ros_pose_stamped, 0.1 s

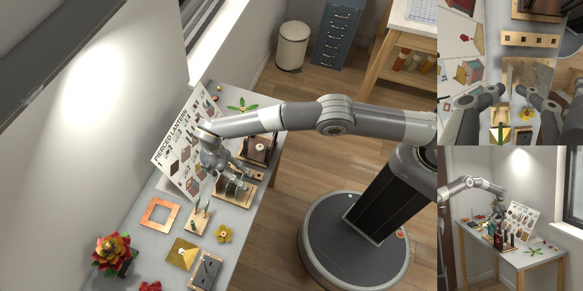R 528 -542 980, -4 10 -99, -39 92 11, 20, tips 0 -22 176, 30 124 157, 0 21 178, -30 124 157. Base. Camera 937 -63 2154, -36 -41 -84, -72 69 -3
pose: {position: {x: 0.5278, y: -0.5422, z: 0.9804}, orientation: {x: 0.197, y: -0.979, z: -0.053, w: 0.009}}
gripper: {position: 0.0196}
thumb: {thumb_x: 0.0000, thumb_y: -0.0219, thumb_z: 0.1757}
index: {index_x: 0.0303, index_y: 0.1241, index_z: 0.1573}
middle: {middle_x: 0.0000, middle_y: 0.0210, middle_z: 0.1778}
ring: {ring_x: -0.0303, ring_y: 0.1243, ring_z: 0.1574}
base: {forward: 0.0000, left: 0.0000, turn_left: 0.000}

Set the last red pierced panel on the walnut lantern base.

pose: {position: {x: 0.5271, y: -0.5418, z: 0.9764}, orientation: {x: 0.197, y: -0.979, z: -0.052, w: 0.008}}
gripper: {position: 0.0123}
thumb: {thumb_x: 0.0000, thumb_y: -0.0169, thumb_z: 0.1757}
index: {index_x: 0.0303, index_y: 0.1238, index_z: 0.1576}
middle: {middle_x: 0.0000, middle_y: 0.0170, middle_z: 0.1778}
ring: {ring_x: -0.0303, ring_y: 0.1246, ring_z: 0.1573}
base: {forward: 0.0003, left: 0.0000, turn_left: 0.000}
